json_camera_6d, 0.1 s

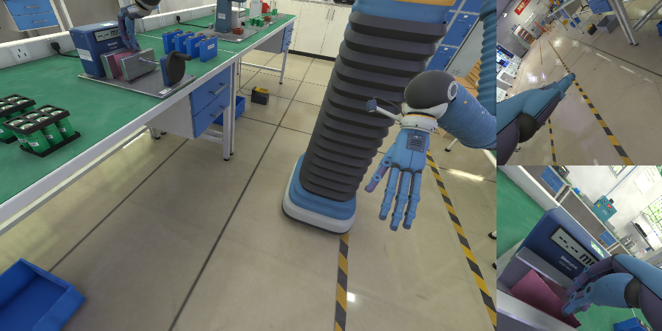R -450 -466 872, -22 64 73, -82 -53 22, 11, tips 15 31 144, 23 55 143, 6 59 146, -11 50 138. L 324 54 551, -7 74 67, 35 -61 71, 31, tips 62 -120 83, 27 -161 111, 4 -172 117, -18 -162 112. Camera 1181, 8 -74 -67
{"right": {"position": [-0.450, -0.466, 0.872], "rotation": [-0.533, 0.548, -0.644, -0.816, -0.533, 0.223], "gripper": 0.011, "thumb": [0.015, 0.031, 0.144], "index": [0.023, 0.055, 0.143], "middle": [0.006, 0.059, 0.146], "ring": [-0.011, 0.050, 0.138]}, "left": {"position": [0.324, 0.054, 0.551], "rotation": [-0.933, -0.287, 0.217, 0.352, -0.606, 0.714], "gripper": 0.031, "thumb": [0.062, -0.120, 0.083], "index": [0.027, -0.161, 0.111], "middle": [0.004, -0.172, 0.117], "ring": [-0.018, -0.162, 0.112]}}

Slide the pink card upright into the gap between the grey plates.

{"right": {"position": [-0.447, -0.493, 0.846], "rotation": [-0.519, 0.556, -0.650, -0.826, -0.523, 0.212], "gripper": 0.008, "thumb": [0.015, 0.032, 0.144], "index": [0.023, 0.052, 0.143], "middle": [0.006, 0.055, 0.143], "ring": [-0.011, 0.054, 0.138]}, "left": {"position": [0.325, 0.055, 0.551], "rotation": [-0.933, -0.288, 0.216, 0.352, -0.604, 0.715], "gripper": 0.031, "thumb": [0.062, -0.120, 0.084], "index": [0.027, -0.161, 0.111], "middle": [0.004, -0.172, 0.118], "ring": [-0.018, -0.162, 0.113]}}
